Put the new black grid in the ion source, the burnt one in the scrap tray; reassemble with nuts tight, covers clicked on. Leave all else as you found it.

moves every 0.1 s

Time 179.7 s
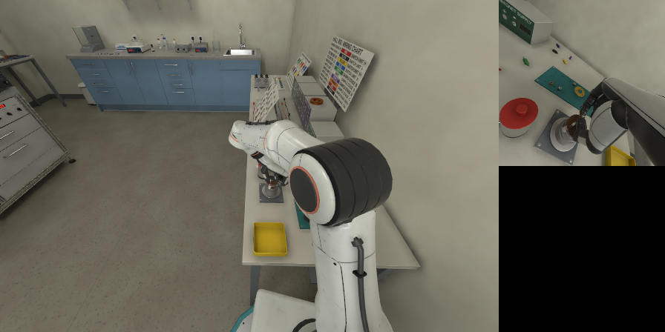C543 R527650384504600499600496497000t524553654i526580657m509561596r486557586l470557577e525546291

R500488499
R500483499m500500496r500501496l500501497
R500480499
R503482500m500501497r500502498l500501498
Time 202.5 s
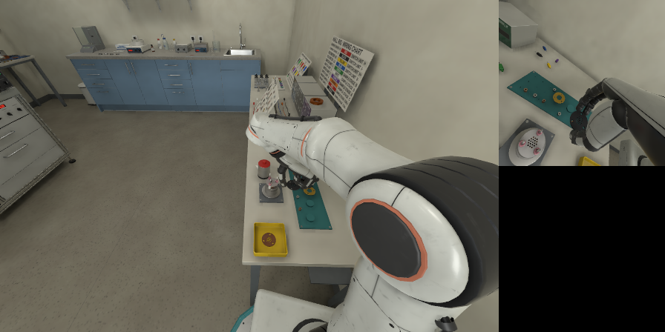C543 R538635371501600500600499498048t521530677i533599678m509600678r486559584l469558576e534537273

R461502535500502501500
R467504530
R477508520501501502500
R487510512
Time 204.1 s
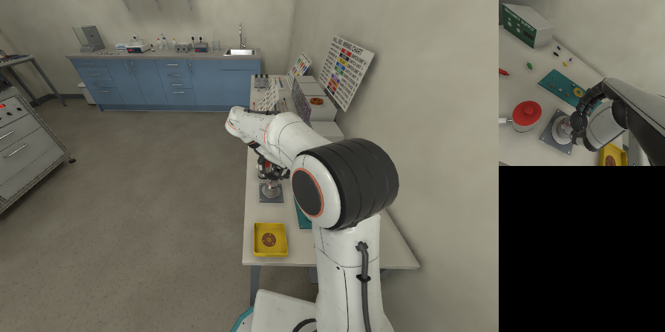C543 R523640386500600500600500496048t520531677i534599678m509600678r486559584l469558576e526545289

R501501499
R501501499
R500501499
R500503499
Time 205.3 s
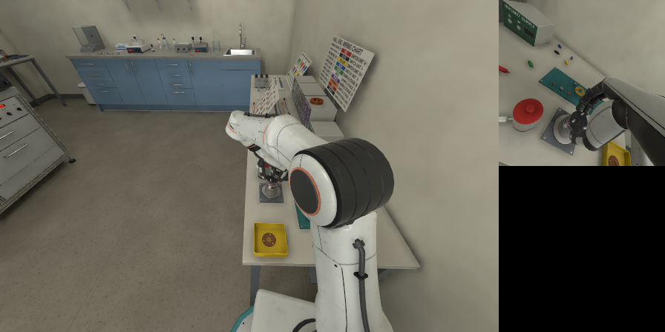C543 R523643386500600500600500496048t521530677i534599678m509600677r486559584l469558576e525546290

hold
hold
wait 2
R501500498
R500502498
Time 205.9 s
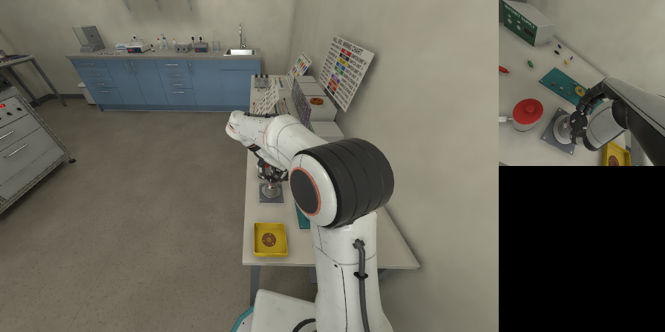C543 R523644386500600500600500496048t521530677i534599678m509600677r486559584l469558576e525546290

R500503498
R501503499
R501503499
R501503499
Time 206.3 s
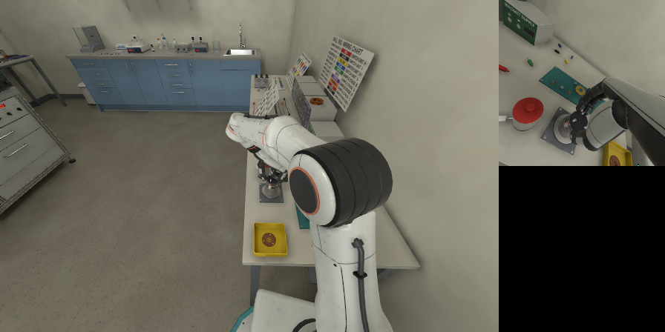C543 R523645386500600500600500496048t521530677i534599678m509600677r486559584l469558576e525546291

R501503499
R501503499
hold
hold
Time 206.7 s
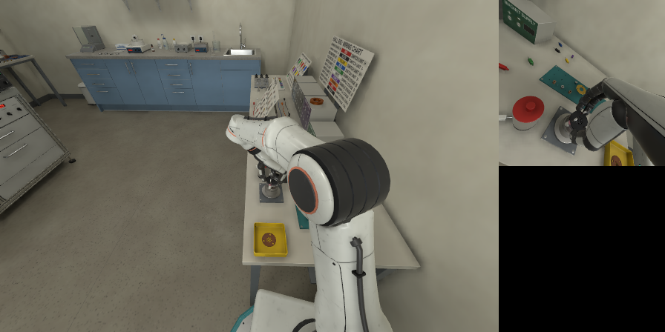C543 R523647386500600500600500496048t521530677i534599678m509600677r486559584l469558576e525546291

hold
Rt500503499i500499500m500499500
Rt500501500i500499500m500499500
Rt500499500i500501500m500501500
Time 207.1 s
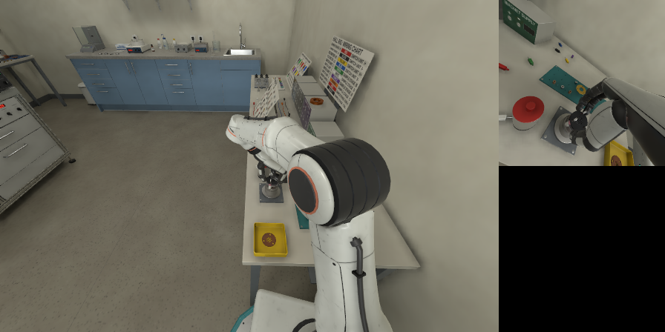C543 R523647386500600500600500496049t521529677i534599678m509600678r486559584l469558576e525546291

Rt500498500i500502500m500502500
Rt500498500i500503500m500503500
Rt500497500i500503500m500503500
Rt500496500i500506500m500504500r500499503l500499502
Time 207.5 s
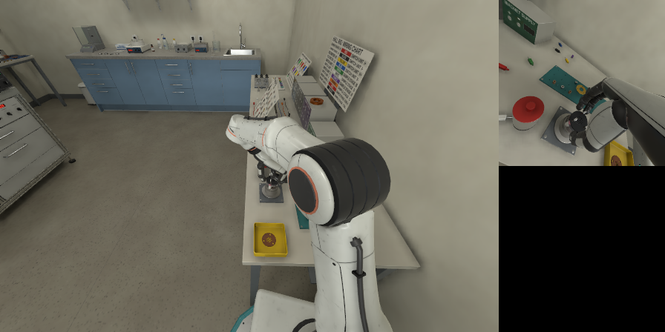C543 R523647386500600500600500496055t521527677i534602678m509604678r486559584l469558576e525546291

Rt500498500m500504500r500498506l500500504
Rr500499507
Rr500499506l500500502
Rr500500503l500500502
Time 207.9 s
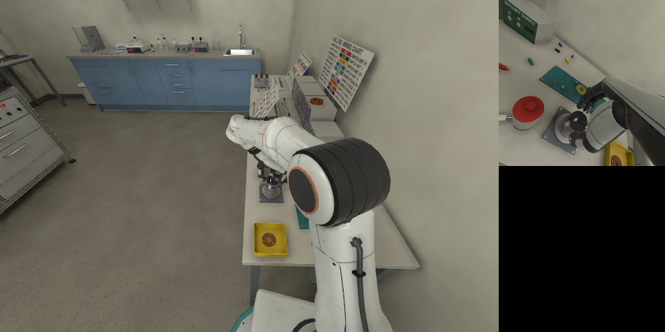C543 R523647386500600500600500496060t521525677i534607678m509607678r486557592l469557580e525546291

Rr500500502l500500502
R501495499l501500502
R501488499r500500501
R501481499l501499501
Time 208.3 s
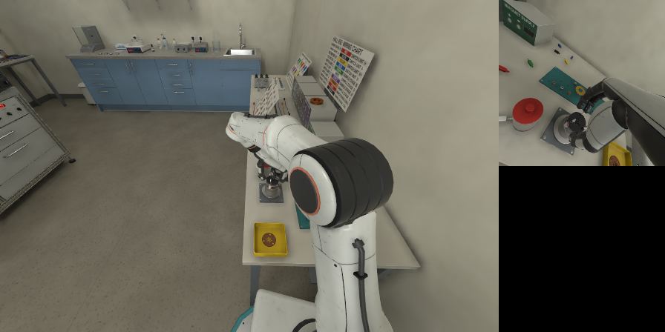C543 R523643386500600500600500496060t521525677i534607678m509607678r486557593l469557583e525546291

R501477498
R504477499l500499501
R509480502500500499500
R511487502l501499501
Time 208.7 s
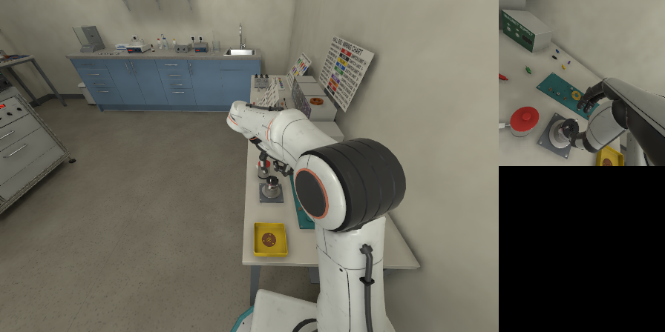C543 R525635387500600500600500496060t521525677i534607678m509607678r486557594l469556584e526544288

Rl501499501
hold
hold
R501499499i499502501m500499500
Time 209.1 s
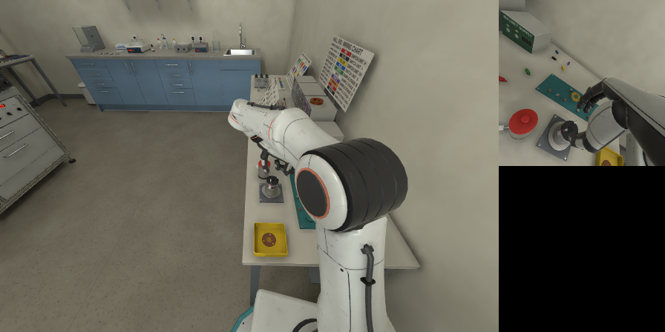C543 R526634387501600500600499496060t521525677i534607678m509607678r486557594l470555584e527544288

Rt500492501i497511502m499487493
Rt501478502i494526502m498469474
Rt501466499i493533499m499459448
Rt501469497i492528496m501471440
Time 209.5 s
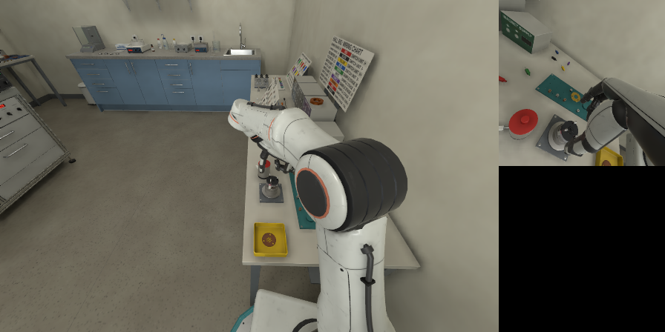C543 R526634387501600500600499496083t521498678i527638680m507568637r486557594l470555584e527544288

Rt500480497i493516496m502486462
Rt500491498
Rm500500493
Rm500501494
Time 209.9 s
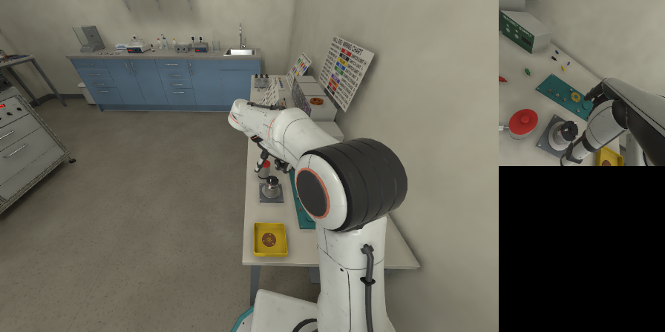C543 R526634387501600500600499496098t522485675i521647677m509562608r486557594l470555584e527544288

R504499500t500507501i500495501
R511499502t500513501i500490501
R519499505t500516501i500488501
R529499508t500513500i500491499
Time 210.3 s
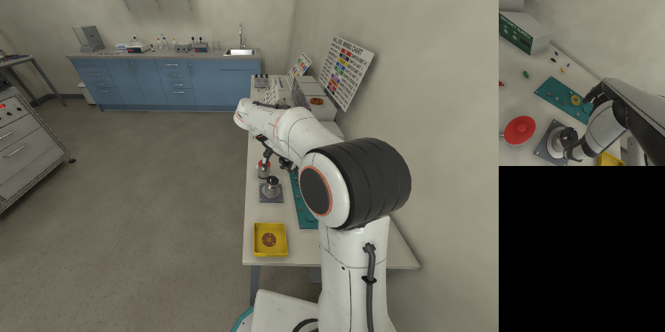C543 R531634389500600500600500496077t521500677i522634679m509562606r486557594l470555584e528544289

R536501510500500499500t500513500i500491499
R540505511t500513500i500490500
R538513511501500498500t500514500i500488500
R530524508t500511499i500488500
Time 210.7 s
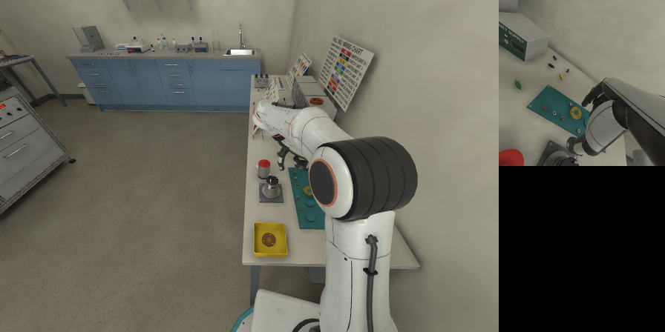C543 R548639394502600499600498496054t522516677i522620678m509562606r486557594l470555584e532545292

R521536505t500509495i500489497
R513545503501499498500t500509489i500488488
R509547502t500509485i501488481
R506543501t500504490i502489482
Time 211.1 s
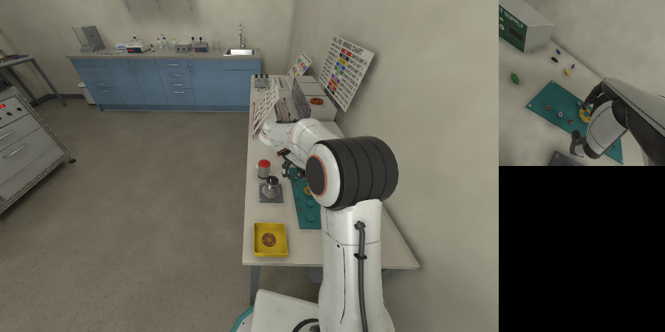C543 R553658396503600499600497497033t522528663i522603662m509562606r486557594l470555584e533549298

R505534500501500499500t501504489i502490490
R503524499t502508493i501496497
R502514499t502511495i500496500
R501505499t500500501i500499499
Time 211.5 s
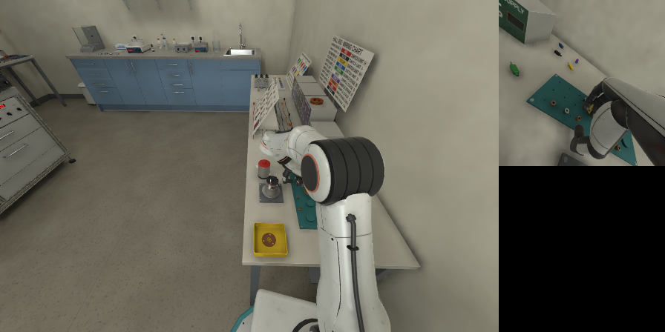C543 R555667396504600500600496497021t524537655i524596657m509562605r486557594l470555584e533552303

Rt499498502i500497499m500500496r500500497l500501497
Rt500498499i500498500m500499500r500500501l500500501
Rm500500501r500500501l500500501
Rt501502498
Rt500502499
Rt500504499i500497499m500500498r500500498l501500498
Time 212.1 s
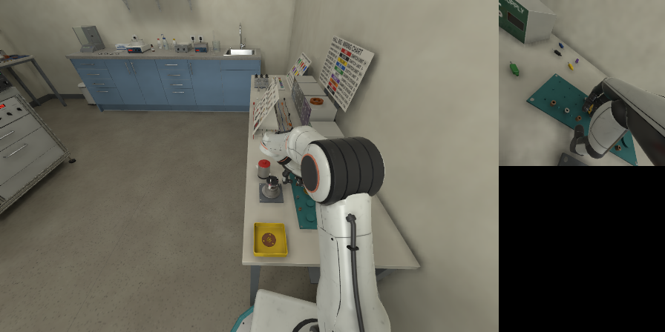C543 R554667396504600500600496497021t524536655i524594657m509562605r486557594l469555585e533552303

Rt500502500i500499500m500500501r500500499l501500500
Rt500501500i500499500m500500501
Rt500502499i500497499m500500498r500501497l500501498
Rt501500500i500499500m500501500r500500501l500500501
Rt501501500i500501500m500500501l500500501
hold
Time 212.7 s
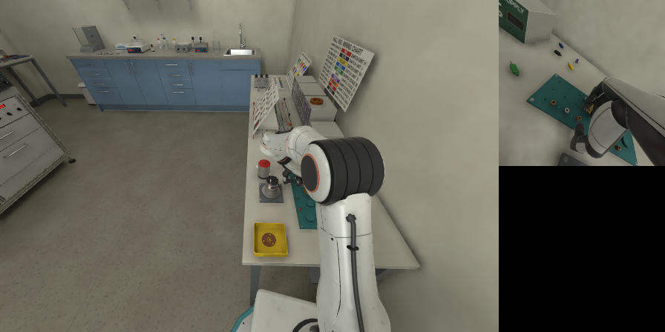C543 R554667396504600500600496497017t524539654i524593656m509562605r486557593l470556584e533552303

Ri500501500
R501502499t500505500i500495500
R502507499
R503510499
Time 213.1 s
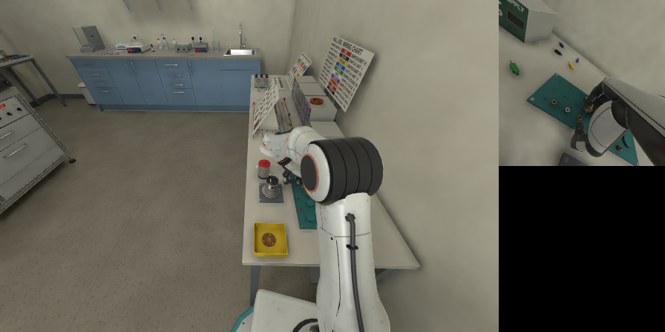C543 R555669396504600500600496497012t524543654i525590657m509561606r486557594l470556585e533553303

R502508499t500502500i501495500
R501504499i501495500
R500502499t500502500i501495500
Rt500503500i500495500
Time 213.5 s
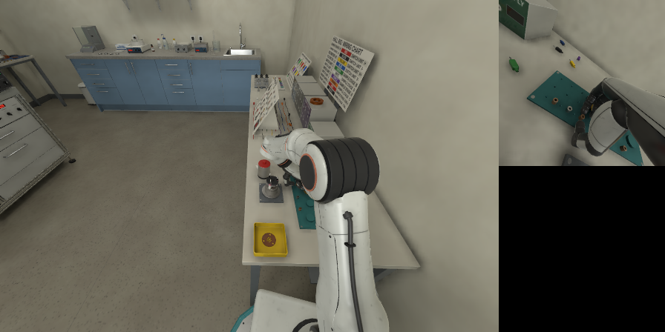C543 R555672396504600500600496497007t525545654i526585657m509561606r486557594l470556585e533554304

Rt500504500i500495500
Rt500504500i500495500
Rt500504500i501495500
Rt500504500i501495500
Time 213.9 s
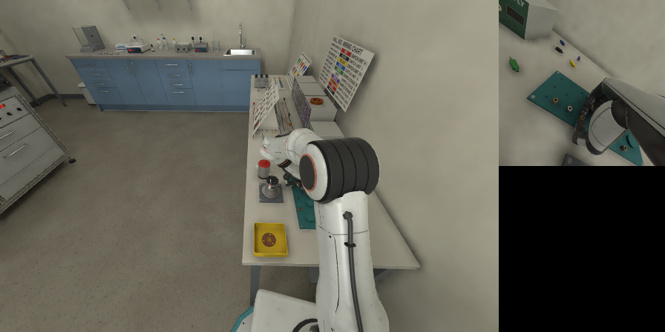C543 R555672396504600500600496497000t524549655i526580657m509561606r486557594l470556585e533554304

Rt500499500i500499500
Rt500501499i500498499m500500499r500500499l501500499
R501500499t501504497i501496497m500500496r500500496l501500496
Rt501507497i501495497m500499495
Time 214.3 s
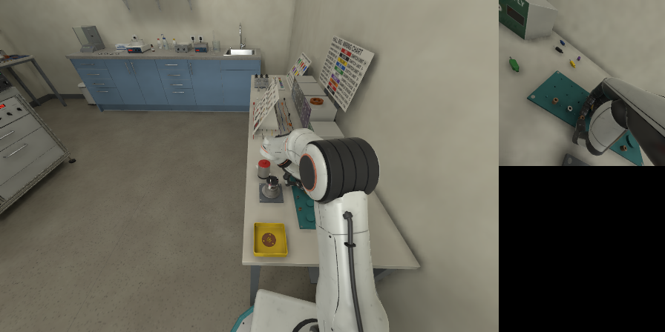C543 R555672396504600500600496497000t524549654i526578656m509562604r486557593l470556583e533554305

R501496499m500500495r500500496l501501496
R500489499t501507498i501494498m500500495r500500496l501501496
R499481498t501506498m500500495r500500496
R498475497m500500496r500501496l500501497
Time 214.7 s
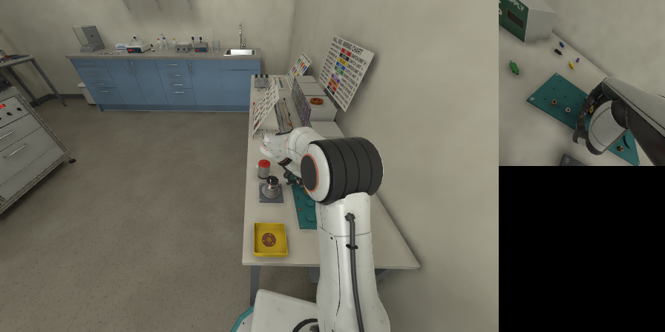C543 R555668396504600500600496497000t525551654i527578657m509561597r486557587l470557578e533552303

R497467497m500500496r500501496l500501497
R495457497m500500496r500501496l500501497
R490453495m500500496r499501496l500501497
R484458492
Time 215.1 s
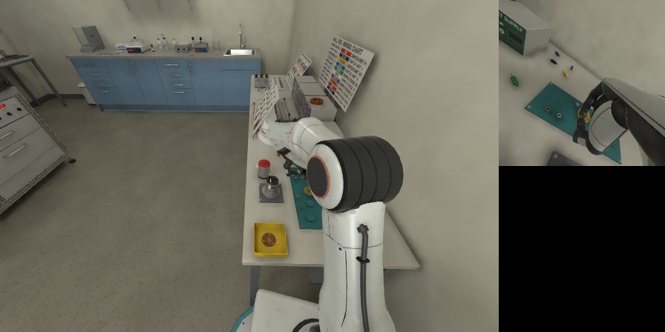C543 R552651395504600501600496497000t525551654i527578657m509561592r486558582l470558574e533547296

R475468488m500501497r499502498l500501498
R465480484
R459490482m500502498r500502498
R460497482
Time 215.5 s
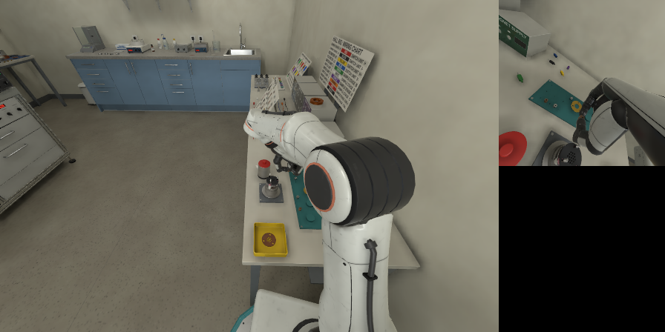C543 R538641389505600501600495497000t525551654i527578657m509563589r486560580l469559573e529544290

R468502486
R478505490
R487505493
hold
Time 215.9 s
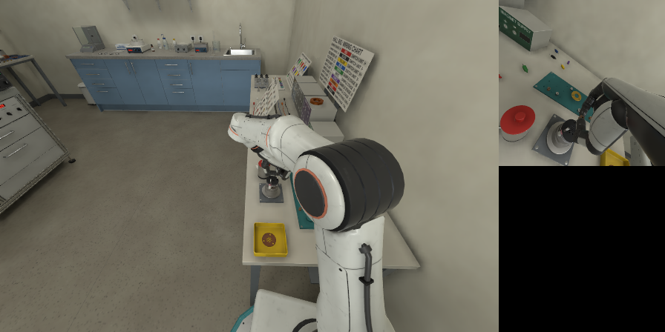C543 R527642385505600501600495497000t525551654i527578657m509564589r486560580l469559572e526545289

hold
hold
R502500499
R503501499
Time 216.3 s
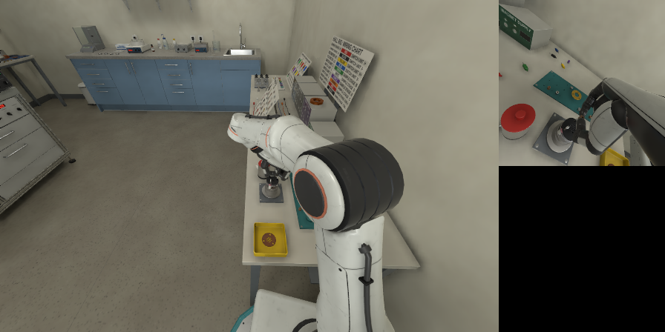C543 R527643384504600500600496497000t525551654i527578657m509564589r486560580l469559572e526545289

R504502499
R502502500
R501501499
R501501499
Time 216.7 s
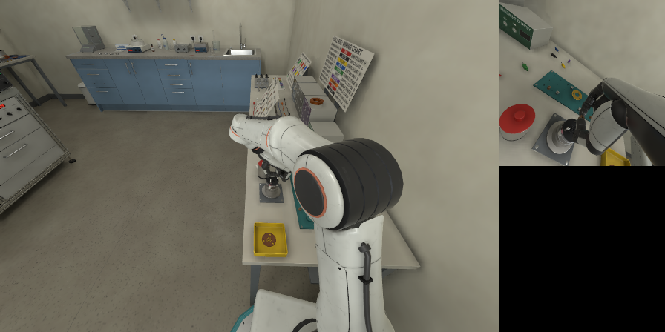C543 R528644384504600500600496497000t525551654i527578657m509564589r486560580l469559572e526545289

R501501499
hold
R501501499
R501503499
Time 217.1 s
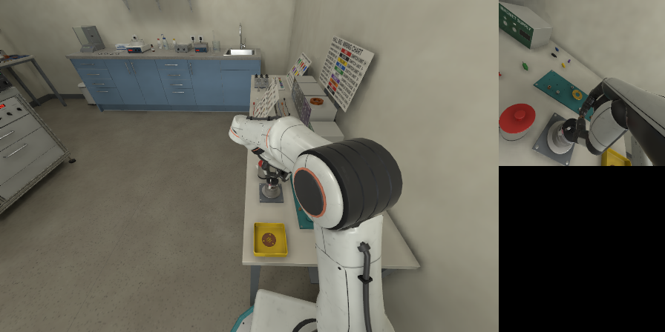C543 R528644385504600500600496497000t525551654i527578657m509564589r486560580l469559572e526545289

R501504499
R501504498
R501503498
R500503499
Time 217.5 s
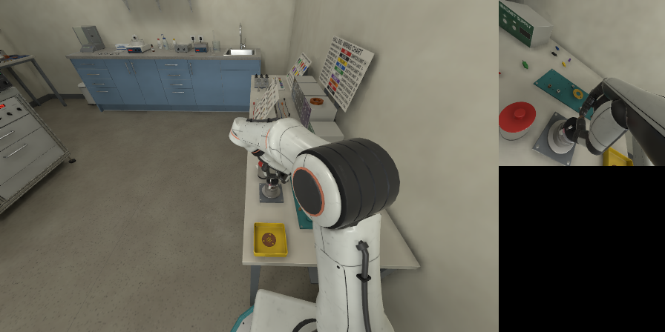C543 R528647384504600500600496497000t525551654i527578657m509564589r486560580l469559572e526545290

R500504499
R501504499
R501504499
R501504499
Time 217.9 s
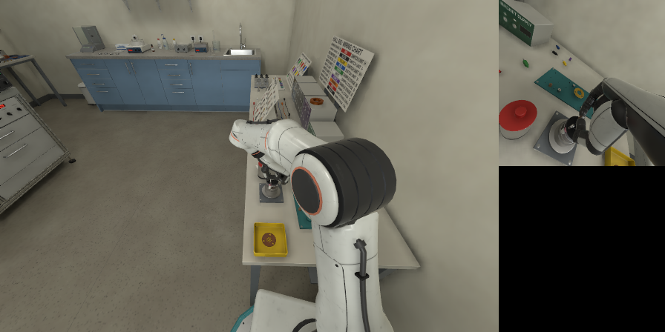C543 R528649385504600500600496497000t525551654i527578657m509564589r486560580l469559572e526546291

R501503499
hold
hold
Rt501504499i500495497r500501500
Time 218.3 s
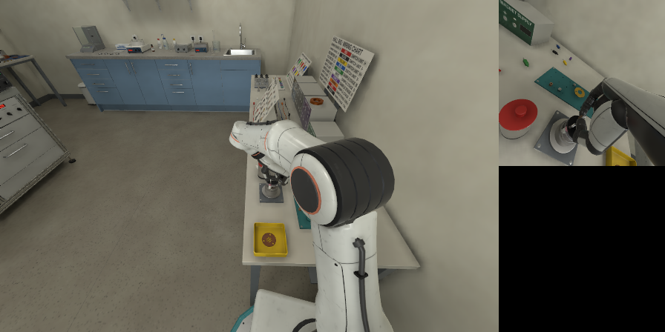C543 R528650385504600500600496497000t525551654i527578657m509564589r486560580l469559572e526546291

Rt501502500i500498499
Rt500499500i500501500r500499500
Rr500499500
R501499499t500498500i500502500
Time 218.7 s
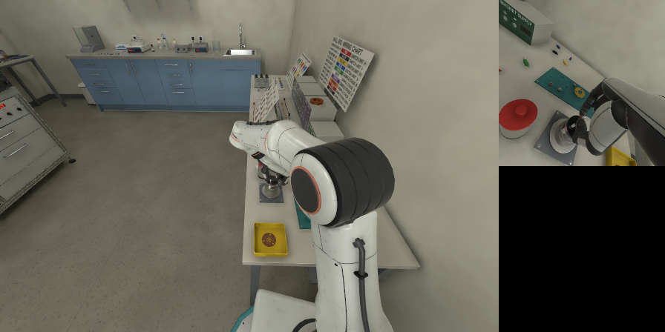C543 R528650385504600500600496497001t524549654i526579657m509564589r486560580l469559572e526546291

Rt500498500i500502500
Rt500495500i499506500m500500502r500500501l500499501
Rt500489501i499512500m500499508r500500505l500499504
Ri498512500m500499508r500499505l500498505
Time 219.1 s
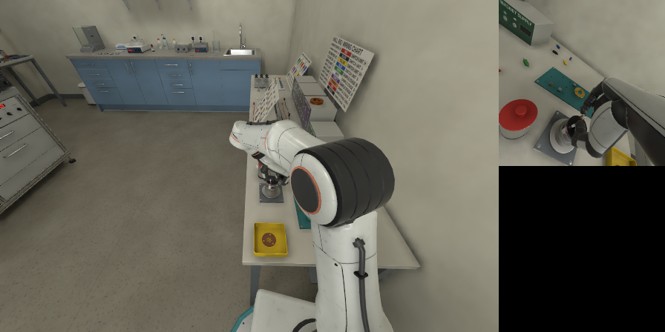C543 R528650385504600500600496497012t524542654i526589657m509563594r486559583l469558575e526546291

Rt500492503m500500509r500498510l501498508
Rt499495501m500500508l501498506
Rm500499507r500499507l500501504
Rt499497500m500499505l500500502
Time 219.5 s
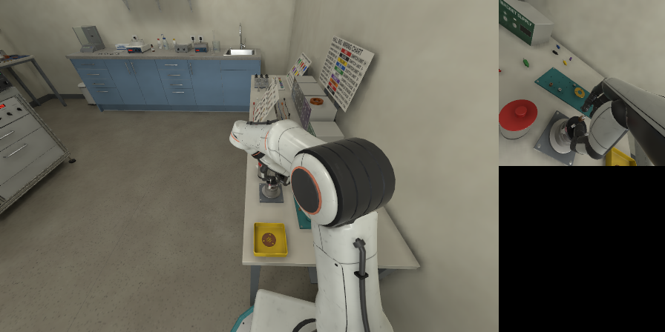C543 R528649385504600500600496497020t524537655i524594657m509562604r486557592l469557582e526546291

Rt500498500l501500502
R501499498t500498500
R501494498t500499500l501499502
R501488499
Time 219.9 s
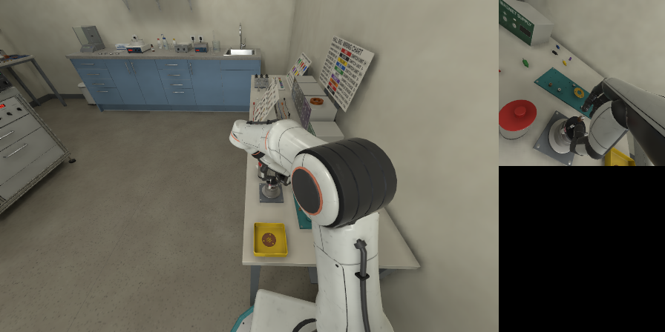C543 R528648384504600500600496497021t524535655i524594657m509562605r486557593l470556584e526546290

R501482498t500503500
R503480496t501504500r499500501
R507483492
R512488488t500502500
